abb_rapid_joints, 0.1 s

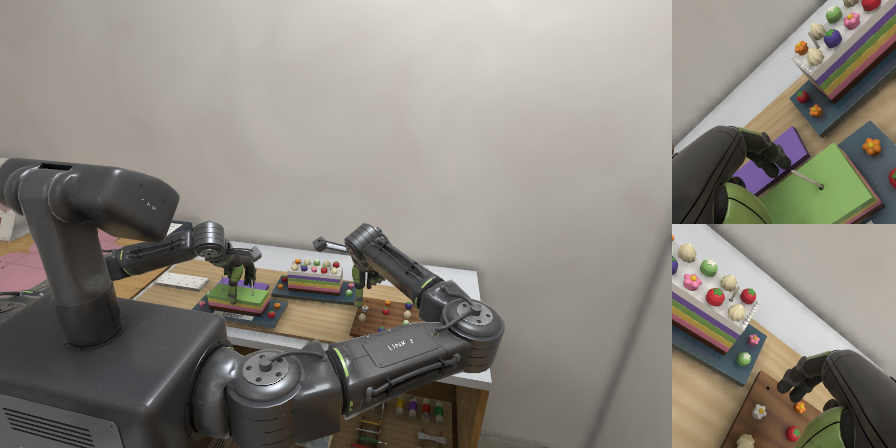R joints 89 56 -84 104 62 -71 52, 551 -252 953, 0 0 -100, 100 0 0, 69, tips 15 4 125, 24 89 125, 6 89 126, -10 40 66, -21 39 60. L joints 74 26 -69 107 43 -97 67, 513 63 932, 0 4 -100, -100 2 1, 70, tips 15 -4 125, 24 -89 125, 7 -89 126, -10 -41 62, -22 -40 56. Torso joints 363. Base. Camera -303 -392 1536, 88 22 -42, 24 -97 1
T_ROB_R: MoveAbsJ [89.1,55.8,-83.5,104.2,62.4,-71.3,51.7], vmax, fine, tool0;
T_ROB_R: g_MoveTo 69.2;
T_ROB_R: Set_thumb [15.2,4.5,124.6];
T_ROB_R: Set_index [23.7,88.7,125.4];
T_ROB_R: Set_middle [6.0,88.7,125.6];
T_ROB_R: Set_ring [-9.8,40.5,66.0];
T_ROB_R: Set_little [-21.5,38.6,59.7];
T_ROB_L: MoveAbsJ [73.9,26.2,-69.0,107.0,43.4,-96.9,66.6], vmax, fine, tool0;
T_ROB_L: g_MoveTo 69.8;
T_ROB_L: Set_thumb [15.0,-4.2,124.7];
T_ROB_L: Set_index [23.7,-88.7,125.4];
T_ROB_L: Set_middle [6.8,-89.2,125.6];
T_ROB_L: Set_ring [-10.3,-41.1,62.4];
T_ROB_L: Set_little [-22.0,-40.0,56.3];
Set_torso [363.0];
Set_base [0.0,0.0,0.0];

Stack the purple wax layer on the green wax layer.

T_ROB_R: g_MoveTo 68.9;
T_ROB_R: Set_thumb [15.3,4.8,124.6];
T_ROB_R: Set_index [23.7,89.1,125.4];
T_ROB_R: Set_middle [6.0,89.6,125.6];
T_ROB_R: Set_ring [-9.9,40.2,65.3];
T_ROB_R: Set_little [-21.0,39.1,59.4];
T_ROB_L: MoveAbsJ [75.7,26.1,-67.3,105.4,45.3,-97.4,64.8], vmax, fine, tool0;
T_ROB_L: g_MoveTo 68.9;
T_ROB_L: Set_thumb [14.6,-5.1,124.7];
T_ROB_L: Set_index [23.6,-89.6,125.3];
T_ROB_L: Set_middle [5.8,-89.1,125.6];
T_ROB_L: Set_ring [-10.3,-41.2,64.1];
T_ROB_L: Set_little [-21.9,-40.0,57.7];
Set_base [0.0,-0.1,0.0];
